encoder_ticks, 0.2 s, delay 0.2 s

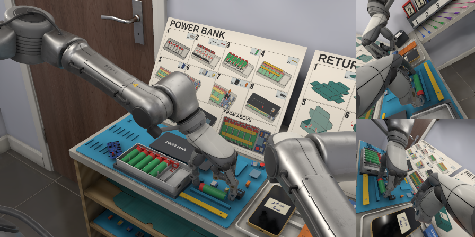R joints 39 69 -42 113 78 -39 -2, 657 -265 82, 18 19 -97, 64 72 26, 0, tips 23 48 87, 19 52 135, 7 47 80, -11 44 72. L joints 84 25 -89 93 80 -36 7, 599 -158 27, 0 -1 -100, -16 99 -1, 48, tips 11 -7 134, 17 -95 135, 7 -47 80, -11 -43 71. Torso joints 651. Base. Camera 65 -489 604, 66 53 -53, 63 -78 0
2497,2832,1564,3330,2934,1602,2022,0,23,48,87,19,52,135,7,47,80,-11,44,72,3001,2330,1036,3111,2962,1640,2133,48,11,-7,134,17,-95,135,7,-47,80,-11,-43,71,651,0,0,2048

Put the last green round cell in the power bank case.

2497,2832,1564,3329,2934,1602,2022,0,23,47,86,18,52,135,6,47,81,-11,44,72,3000,2330,1036,3109,2963,1640,2132,40,12,-13,134,17,-87,135,7,-47,80,-11,-43,71,651,0,0,2048
